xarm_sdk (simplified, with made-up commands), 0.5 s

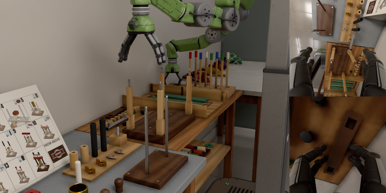R 572 -269 775, 1 0 -100, 90 44 0, 55, tips 18 -35 147, 18 36 147, -18 37 147, -18 -36 147. L 254 667 1108, 0 0 -100, 99 11 0, 126, tips 18 74 147, 18 -74 147, -18 -74 147, -18 74 147. Base. Camera -353 1713 1301, 48 -84 -26, -87 -49 -2
right.set_servo_cartesian([571.6, -268.9, 774.9, 179.7, 0.3, 116.4])
right.set_gripper_position(372)
right.move_thumb(18.3, -35.3, 147.0)
right.move_index(18.4, 36.0, 146.7)
right.move_middle(-18.4, 36.7, 146.9)
right.move_ring(-18.4, -36.4, 146.5)
left.set_servo_cartesian([253.5, 667.2, 1108.0, 179.9, 0.0, 96.6])
left.set_gripper_position(850)
left.move_thumb(18.4, 74.0, 146.6)
left.move_index(18.4, -74.1, 146.5)
left.move_middle(-18.4, -74.1, 146.5)
left.move_ring(-18.4, 74.1, 146.5)
base.move(0.0, 0.0, 0.0)

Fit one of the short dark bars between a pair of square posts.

right.set_servo_cartesian([570.8, -268.9, 773.8, 179.9, 0.2, 116.4])
right.set_gripper_position(290)
right.move_thumb(18.3, -24.3, 147.0)
right.move_index(18.4, 34.2, 146.8)
right.move_middle(-18.4, 28.0, 146.9)
right.move_ring(-18.4, -34.6, 146.6)
left.set_servo_cartesian([253.3, 667.2, 1108.2, 180.0, 0.0, 96.6])
base.move(0.0, 0.2, 0.0)
